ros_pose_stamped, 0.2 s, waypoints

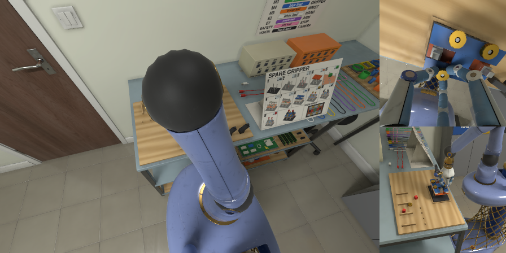R 359 28 106, 0 1 -100, -19 -98 -1, 19, tips 0 -17 146, 15 7 146, -15 10 147. Base. Head -15 57. Camera 8 132 729, 52 -14 -84, -27 -96 0
pose: {position: {x: 0.3594, y: 0.0284, z: 0.1062}, orientation: {x: -0.995, y: 0.095, z: 0.000, w: 0.003}}
gripper: {position: 0.0188}
thumb: {thumb_x: 0.0000, thumb_y: -0.0174, thumb_z: 0.1458}
index: {index_x: 0.0153, index_y: 0.0075, index_z: 0.1461}
middle: {middle_x: -0.0146, middle_y: 0.0101, middle_z: 0.1465}
base: {forward: 0.0000, left: 0.0000, turn_left: 0.000}
head: {pan: -0.269, tilt: 0.999}

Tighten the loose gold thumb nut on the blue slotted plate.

pose: {position: {x: 0.3584, y: 0.0288, z: 0.1062}, orientation: {x: -0.991, y: 0.134, z: 0.000, w: 0.003}}
gripper: {position: 0.0039}
thumb: {thumb_x: 0.0000, thumb_y: -0.0045, thumb_z: 0.1393}
index: {index_x: -0.0044, index_y: 0.0041, index_z: 0.1361}
middle: {middle_x: -0.0012, middle_y: -0.0073, middle_z: 0.1355}
base: {forward: -0.0001, left: 0.0000, turn_left: 0.000}
